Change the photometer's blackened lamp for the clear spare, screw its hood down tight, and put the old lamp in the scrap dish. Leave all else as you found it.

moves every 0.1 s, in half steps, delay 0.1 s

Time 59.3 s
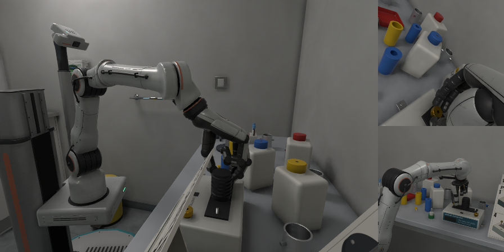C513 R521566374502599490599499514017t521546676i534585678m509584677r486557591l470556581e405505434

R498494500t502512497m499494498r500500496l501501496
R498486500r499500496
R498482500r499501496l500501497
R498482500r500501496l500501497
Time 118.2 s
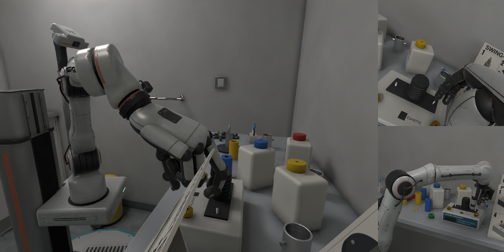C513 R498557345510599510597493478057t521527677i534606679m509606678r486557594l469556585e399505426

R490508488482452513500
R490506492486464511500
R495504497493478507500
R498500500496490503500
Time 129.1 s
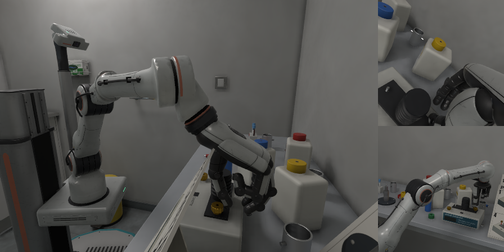C513 R522567342500600500600500496017t526551675i533590678m509589678r486557591l470555582e419519412

R477498484t494497501
R472498493t495494501
R472498505t497490502
R476500514t499487503
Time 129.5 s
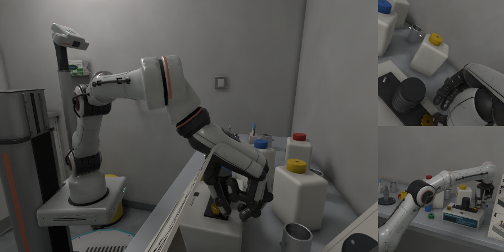C513 R518567339500600500600500496015t517554674i533590678m509589678r486557591l470555582e416518412

R484500523t502486503
R492498526t507487503
R498498523t510492502
R501498514t512498501
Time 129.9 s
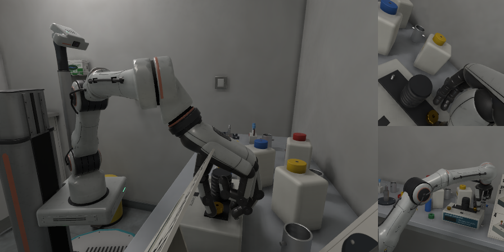C513 R515567342500600500600500497031t513537677i533590678m509589678r486557591l470555582e414515415

Rt511504500
Rt510507499
Rt508510499
R503498508t506512498
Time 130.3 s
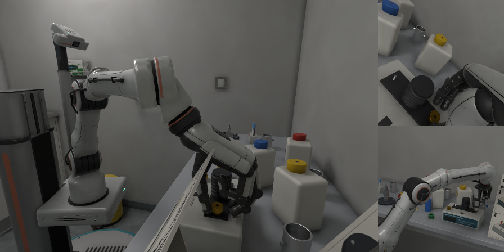C513 R515567342500600500600500497036t522532678i533590678m509589678r486557591l470555582e414515415

R505498515t505514498
R508498523t504516498
R517496525t504518497
R524496520t502520496
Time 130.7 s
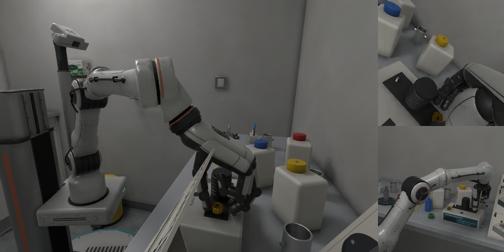C513 R516567345500600500600500496034t527535678i533590678m509589678r486557591l470555582e413514417

R528498509t498520496
R528498495t495516496
R521498484t494506498
R513498479t495497501
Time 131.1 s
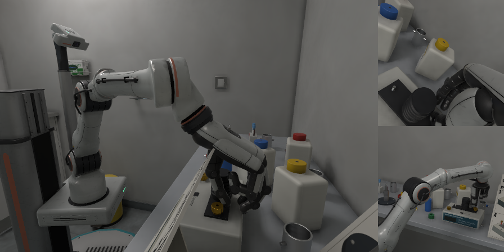C513 R522567345500600500600500496013t525555674i533590678m509589678r486557591l470555582e418517414

R500498476t497490503r500500502l500500501
R488498478t498489503l500500502
R477496484t499492502r500500502
R470500493t499490502
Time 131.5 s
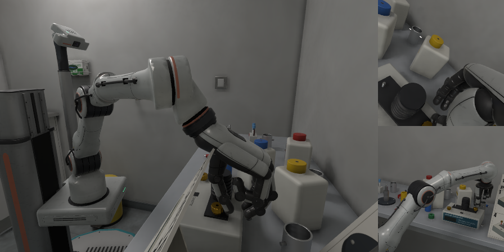C513 R521567340500600500600500497017t522552675i533590678m509589678r486557593l469555584e419519411

R470500505t500487502
R475500517t502485503
R484500523t505485503
R493500528t508490502
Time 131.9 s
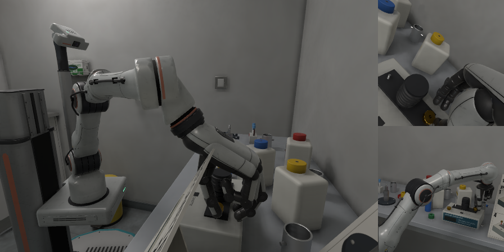C513 R516567341501600500600499497029t515539677i533590678m509589678r486557593l469555584e414516414

R501500528t510497501
R505498528t509503500
R513498526t508508500
R520498523t505511499
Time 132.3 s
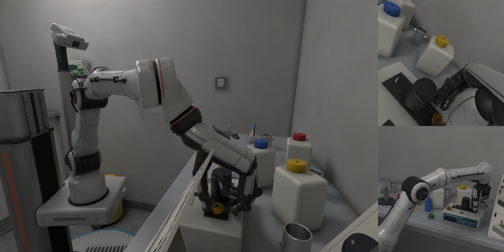C513 R517567345500600500600500496038t524530679i533590678m509589678r486557593l469555584e413514417

R526498511t503514498
R528498497t499515497
R523498484t496514497
R518498474t493510498
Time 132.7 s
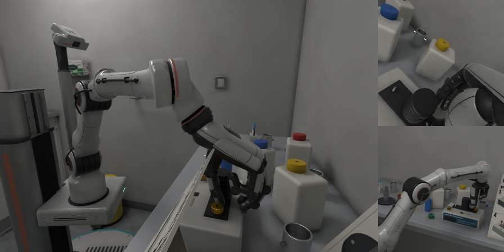C513 R522567346500600500600500496023t529545676i533590678m509589678r486557593l469555584e418517415

R501498469t492504499
R485500472t496499500
R474496480t498495501
R470498493t499493502
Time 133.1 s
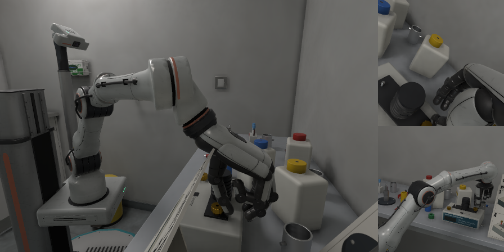C513 R521567339500600500600500496017t521551675i533590678m509589678r486557593l469555584e419520411

R470498505t500491502
R473498517t501490503
R480498526t504490502
R487498529t507492502
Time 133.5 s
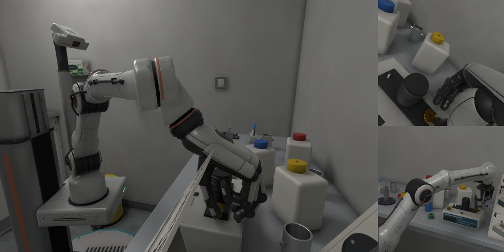C513 R515567340501600500600499496027t515541677i533590678m509589678r486557593l469555584e414515414

R486498523500486500500t509497501
R482498513500472500500t508501500
R485500505502480500500t505504500
Rt499505499
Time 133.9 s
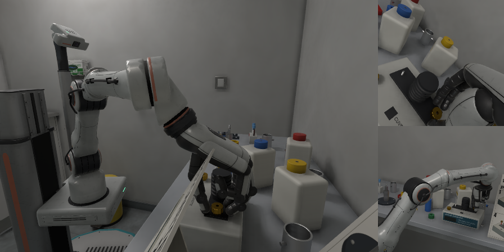C513 R512568343501600500600499510030t524538678i533590678m509589678r486557593l469555584e413515414

hold
Rt497503499
Rt498504500i500497500m500497500r500500501
Rt499506500i500495500m500494500
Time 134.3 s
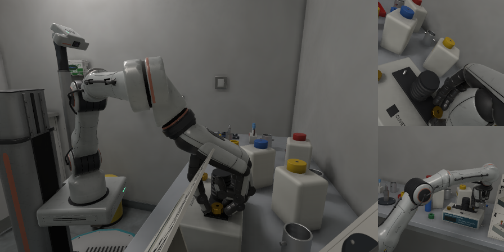C513 R512567343501600500600499510025t522543677i533589678m509589678r486557593l469555584e413515414

Rt499500500i500495500
Rt500506498i500498499m500498499r500500499l501500500
Rt501519494i499493497m499494496r500500497l501501498
Rt503532489i498488495m499489494r500500496l501501496
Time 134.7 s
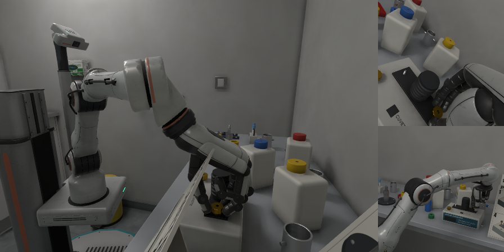C513 R512568343501600500600499510019t522545677i534586678m509584677r486557593l470556584e413515414

R498496502500504500500t504541483i497482493m499484492r500500496
R500496502500528500500t504542482i497481493m499483492r500500496l501501496
R500496502498556500500t504543481i496479492m499482491r500500496l501501497
R500496502498566500500t505542482m499483492r500501496l501501497
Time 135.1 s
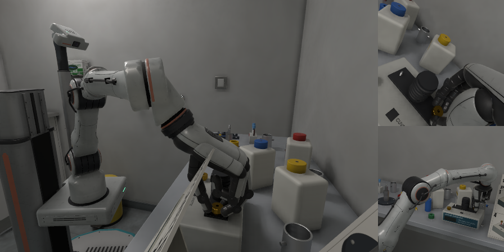C513 R512568343500600501599500488015t521547676i534585677m508583676r486557588l470557579e410511419

R502496502498564500500t505540483i496481493r500501496l500501497
R502496502496560501500t505538484i497482493m500485493r500501496l500501497
R500496502496560501500t505535486i498484494m500486494r500501496l500501497
R500496500496558501500t505533488i498486495m500488495r499501496l500501497
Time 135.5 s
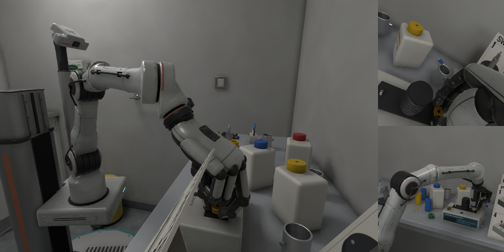C513 R512568343500600501583501444015t520547676i534584677m509583677r486559583l470558575e406507428

R500496500496558501500t505531489
R502496502496558501500t504530489i497487496m499489495r499502498l500501498
R502496500498542500500t504528490i497488496
R502496500498520500500i497489496m499490495r500502499
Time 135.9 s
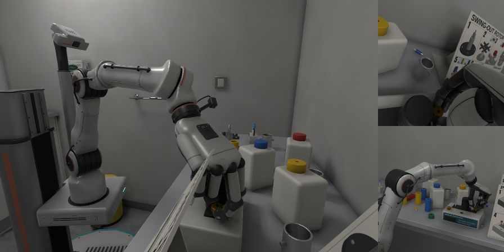C513 R512568344501600501554500416016t520547676i534584677m509584677r485560580l469560572e407506432

Rt505527491m499490496
hold
hold
Rt503513496i499495498m500495498
R498496500500504500500t500500499i500501500m501500500
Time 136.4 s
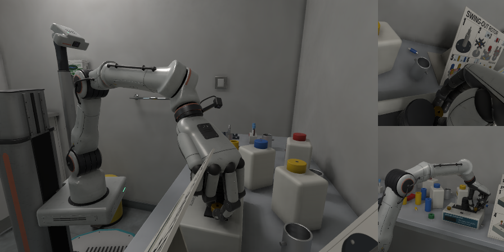C513 R512568344501600500552500415016t520546676i533584677m508583677r486561580l469560572e408506432

Rt500499500m500501500
R500496500500498500500t500499500i500501500m500502500
R498496500500480500500t500499500i500502500m500502500
R498498500500458500500t500498500i500503500m500504500
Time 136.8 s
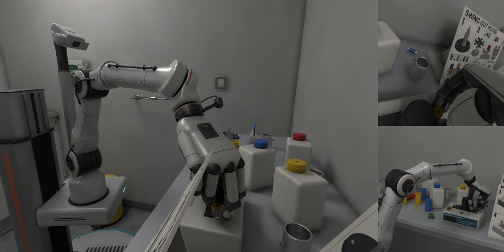C513 R512567344500600501553500415021t520543677i534586677m508585677r486561580l469560572e408506432

R498498500500444498500i500503500
R498498500500440498500i500501500
R498498500500440498500i500501500m500501500r500499502l500499502
R498498500502442498500t501500500m500501500r500499506l501497507
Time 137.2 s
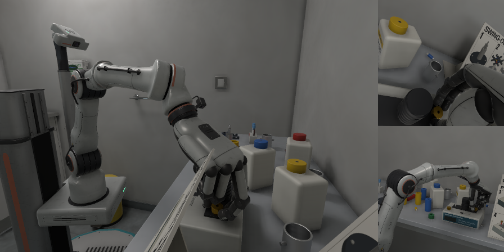C513 R512567343499600499583500444026t520542677i534589677m508589677r486561580l469560572e407507428

R498498500502442498500i500501501m500502501r500498505l500498505
R498498500502436498500i500501501r500498509l500497508
R498498500502432498500t501501500l501499506
R498498500504440499500r500499507l501499505
